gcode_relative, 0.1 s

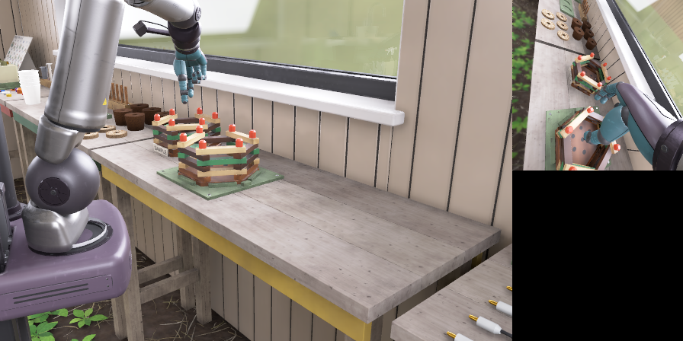R 363 380 215, 1 1 -100, 31 95 1, 70, tips 15 4 124, 24 89 126, 6 89 125, -10 40 66, -22 39 60. Base. Camera 91 -819 422, 34 88 -32, 93 -36 -1

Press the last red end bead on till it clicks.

G91 G1 X-5.8 Y-6.1 Z4.1 A0.0 B0.0 C0.0 S69.9
